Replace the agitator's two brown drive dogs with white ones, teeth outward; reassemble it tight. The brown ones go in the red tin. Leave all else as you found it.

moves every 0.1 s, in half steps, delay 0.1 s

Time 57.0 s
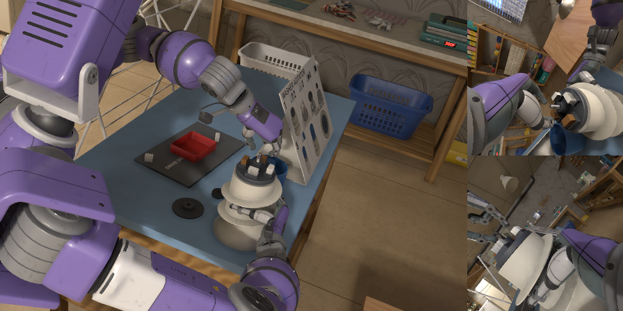C531 R544673487438501579578490561096t514485622i521605624m504601627r487618616e530648371 L543642492518587546407500537018t515476624i515431625m507456574r490460566e454601527

L504524514t500496500i500505500
L503520512t500496500i500505500
L504520509t500495500i500505500
L504516509t500495500i500505500
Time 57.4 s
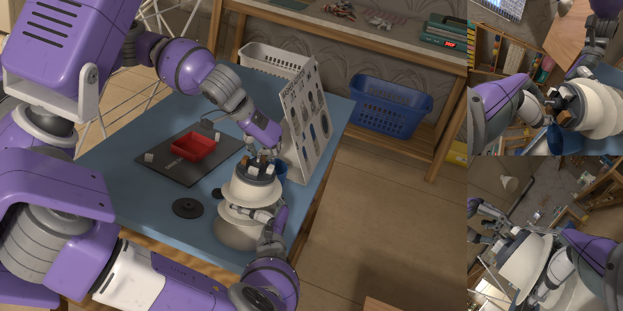C531 R544673487439502579578490561096t514485622i521605624m504601627r487618616e530648371 L544647494518587546407500537011t515472625i515437626m507456574r490459566e454604528

L503512505t500499500i500502500
Lt501495498i501506498m500500499
Lt501491497i502510496m500500497r500500497
Lt501488497i502512496
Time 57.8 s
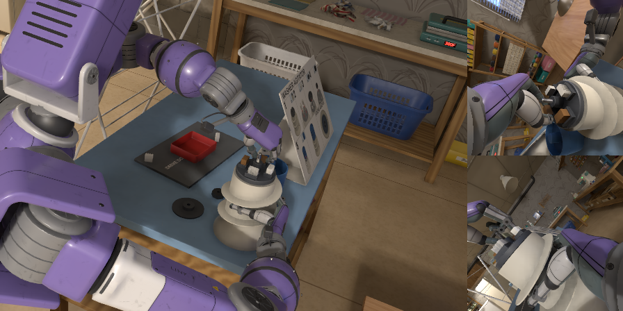C531 R544673487438501579578490561096t514485622i521605624m504601627r487618616e530648371 L544648495518587546407500537010t515472624i515438625m507456573r490459565e454605528

L500498500i501510497m500500497r500500497
L500486500i501510497m500500497r500500497e499486498
L499468503m500500497
L496446511500494500500i502511497m500500497r500500497
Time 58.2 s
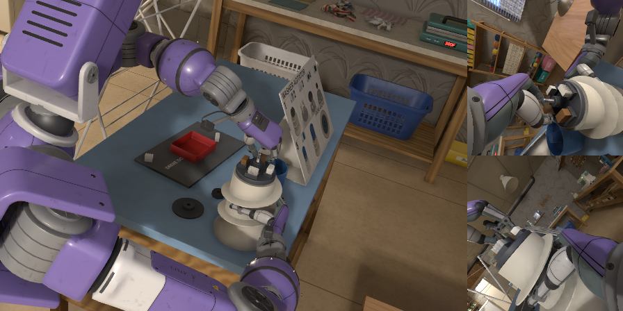C531 R544673487438502579578490561096t514485622i520605624m504601627r487618616e530647372 L544645495519587546407500537009t515471624i515438625m507456569r490459561e453602528

L490436525498486501500
L475444559500472500500m500500497r500499497
L459472590501462502500e455490517
L449506606500458500500m500500497r500499498e446506521
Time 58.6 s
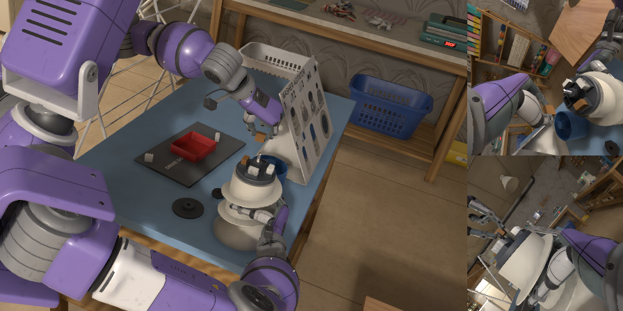C531 R544673487438501579578490561096t514485622i521605624m504601627r487618616e530647372 L540636503512587548403500523009t515471624i516438625m507456567r490459558e451599528

L449528606500460500500e440518524
L448542605500464500500m500499497r500499499e445522520
L447548603501466502500
L445552604501466502500
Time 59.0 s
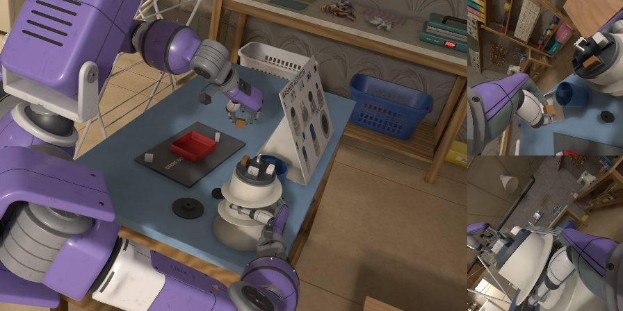C531 R544673487438502579578490561096t514485622i521605624m504601627r487618616e530647371 L527643528496587549400500493010t515471624i516438625m507455563r490458556e436603534

L446552601500466500500
L446554601502466499500
L449556597503466501500e459522506
L449558597501466502500e469516504
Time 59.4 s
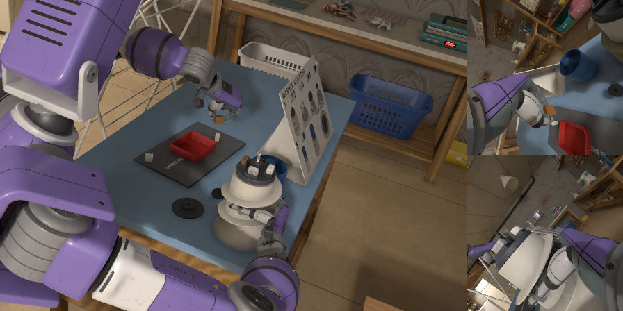C531 R544673487439502579578490561096t514485622i521605624m504601627r487618616e530647372 L515654548484587547405500469010t515471624i516438625m507455563r490457556e426609535

L449562597500466500500e472516502
L449566593502466499500
L451570592502464499500
L459576577502466499500
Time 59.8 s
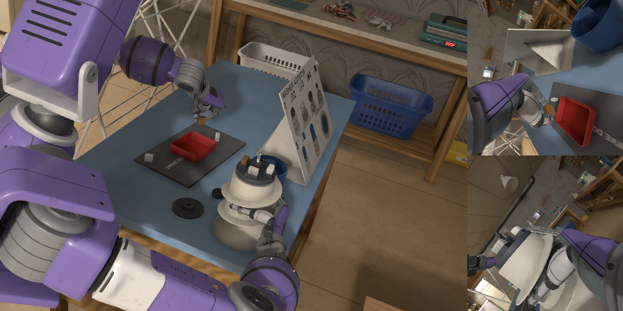C531 R544673487438502579578490561096t514485622i521605624m504601627r487618616e530648371 L504667568473587542416500446010t515471624i516438625m507455563r490457556e421613536

L467580562502468499500
L482566533502480499500t502489497r500499499
L493552512
L501528502
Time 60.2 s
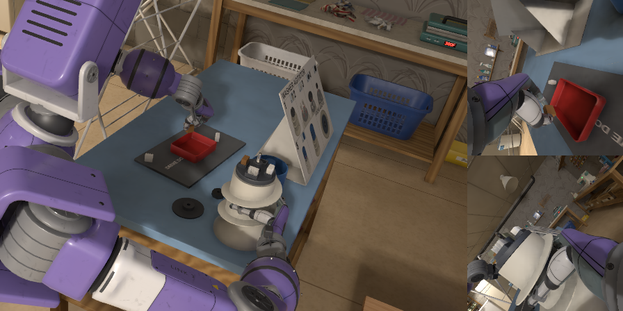C531 R544673487438502579578490561096t514485622i521605624m504601627r487618616e530648371 L499681576467587538425500434010t515471624i516438625m507455563r490457556e424617536

L500510500
hold
hold
L501514497
L500528496501500502500
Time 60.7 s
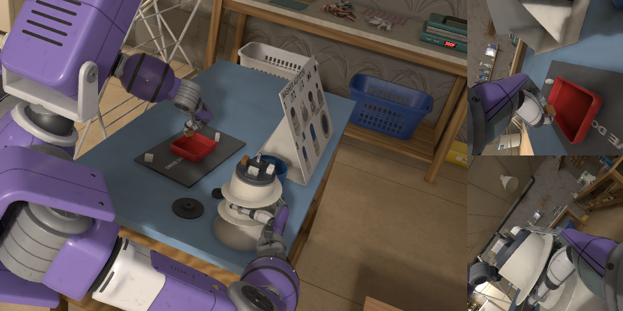C531 R544673487438502579578490561096t514485622i521605624m504601627r487618616e530648371 L499683576467587538425501434010t515471624i516438625m507455563r490456555e424618536

L498536496e511506499
L499534498502502499500e511504499
L500530500
L499526498500500500500
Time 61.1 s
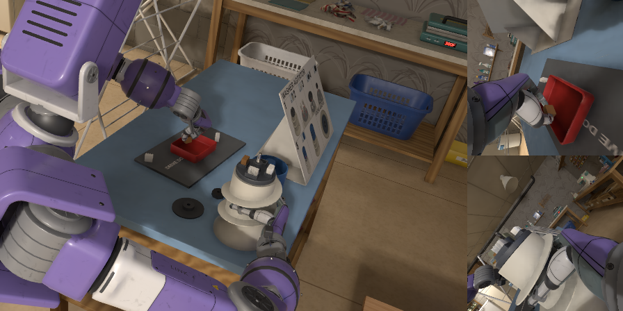C531 R544673487438502579578490561096t514485622i521605624m504601627r487618616e530647372 L499690576467586539424501435010t516471624i516438625m507455563r490456555e426619535

L499516498
hold
L500500500
hold
Lt501492498i501508498
Lt500497499i500503499
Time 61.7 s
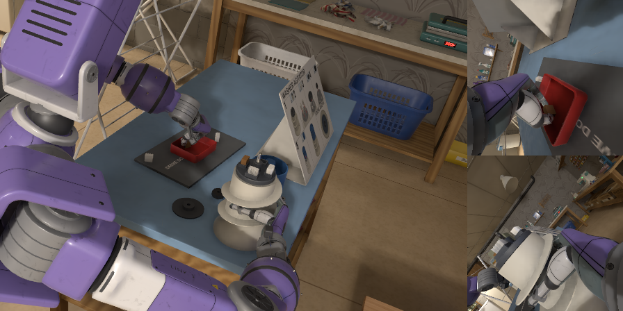C531 R544673487438502579578490561096t514485622i521605624m504601627r487618616e530648372 L499693575467586539425501434010t516471624i516438625m507455563r490456555e427620535

Lt500501500i500499500
Lt500501500i500499500
Lt500502500i500498500
Lt500502500i500498500
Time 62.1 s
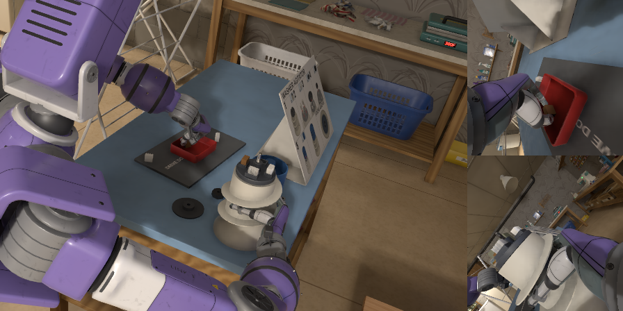C531 R544673487438502579578490561096t514485622i521605624m504601627r487618616e530648372 L499693575467586539425500434012t515473624i516436626m507455563r490456555e427620535

L502496499t500505500i500494500m500501502r500501502
L507482492t500503500m500501506r500501505
L512462483497502499500r500501505
L508446479487508495500m499500506r500501505
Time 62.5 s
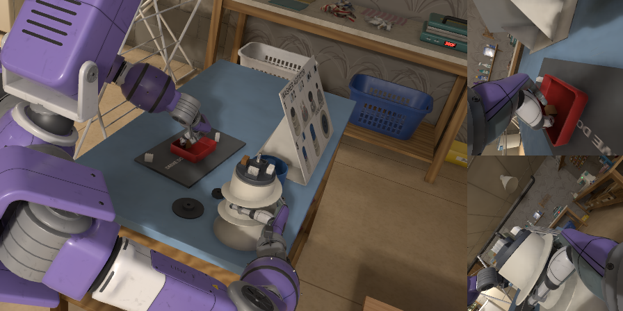C531 R544673487438502579578490561096t514485622i521605624m504601627r487618616e530648372 L499691575467586539425501434018t515476624i516431626m507456565r490457557e427620535

L492438479474516492500m499500506r500501505
L472448482461522488500r500501504
L456466483456526486500r500501503
L448482485453528485500m500500502r500501502
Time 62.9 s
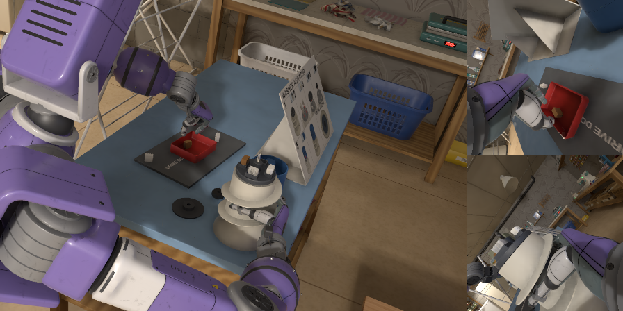C531 R544673487438501579578490561096t514485622i521605624m504601627r487618616e530648372 L497680569477594524417494445019t515477624i516429626m506456573r490459564e412615535

L441492484450530484500
Rt499531505i501490503r499495502 L439500485449528482500
L439506483451528481500
L438512481451528481500
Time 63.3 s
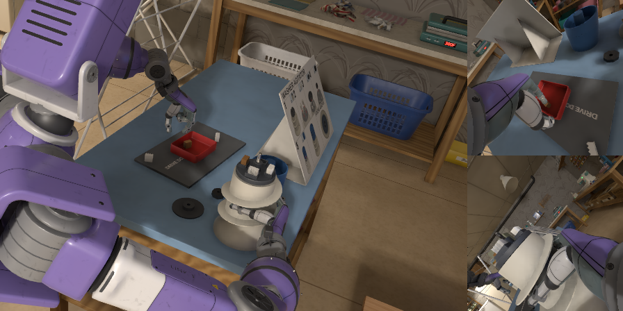C531 R544673487438502579578490561096t514485622i521605624m504601627r487618616e530648372 L487678565489599498408489463019t515477624i516429626m506456574r490460566e401615533

L440516482452528483500
L447520481454526482500
L456524481456526483500
L469522486466520485500
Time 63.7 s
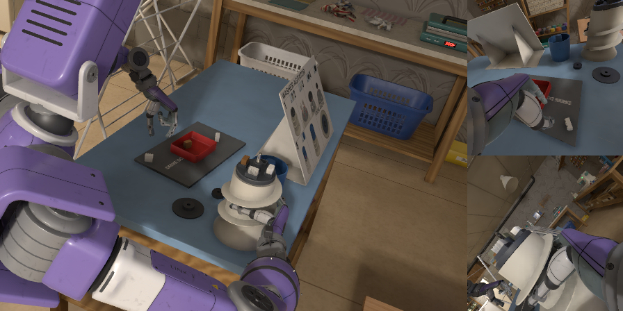C531 R544673487438502579578490561096t514485622i521605624m504601627r487618616e530648372 L475681559499593463401495488019t515477624i516429626m506456574r490460566e397616532

L483516488475514490500
L490510494
hold
hold
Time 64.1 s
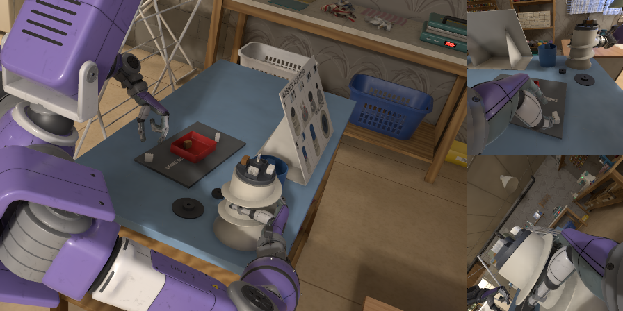C531 R544673487438501579578490561096t514485622i521605624m504601627r487618616e530648371 L471684556501587450400500497019t515477624i516429626m506456574r490460566e399618533

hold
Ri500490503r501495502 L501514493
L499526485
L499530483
